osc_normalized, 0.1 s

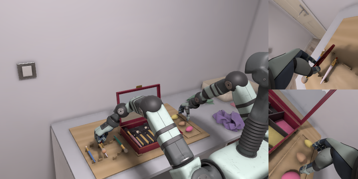R 566 -241 929, -1 0 -100, 98 -18 0, 72, tips 13 -3 105, 18 81 105, 3 81 105, -10 83 102. L 572 316 931, 1 0 -100, -20 -98 0, 3, tips 13 -29 104, 13 -50 105, 5 -38 53, -8 -35 48. Base. Camera -226 695 1670, 74 -51 -45, -53 -84 8

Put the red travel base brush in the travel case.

[0.000, 0.000, 0.000, 0.000, 0.000, 0.000, -0.79, 0.000, 0.000, 0.000, 0.000, 0.000, 0.000, 0.000, 0.000, 0.000, 0.000, 0.000, 0.000, -0.001, -0.118, 0.005, 0.002, 0.000, -0.254, 0.99, 0.000, 0.000, 0.000, 0.000, 0.000, 0.000, 0.000, 0.000, 0.000, 0.000, 0.000, 0.000, 0.000, 0.000, 0.000]
